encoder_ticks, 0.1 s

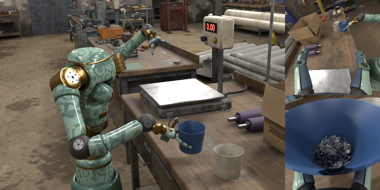R joints 37 29 -40 105 29 -48 114, 505 -42 84, 75 48 -46, 47 -87 -14, 82, tips 0 -46 97, 0 48 97. L joints 112 129 -64 126 -39 71 -141, 213 327 348, 73 -54 -42, -68 -65 -34, 83, tips 0 50 96, 0 -49 97. Torso joints 369. Camera 966 -1126 632, -49 82 -30, 86 50 -5
2467,2374,1598,3242,2379,1498,3350,82,0,-46,97,0,48,97,3319,3515,1322,3486,1600,2856,438,83,0,50,96,0,-49,97,369

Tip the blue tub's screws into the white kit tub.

2514,2312,1605,3162,2417,1511,3390,68,0,-13,98,0,-3,93,3320,3517,1321,3487,1600,2856,437,83,0,50,96,0,-49,97,370
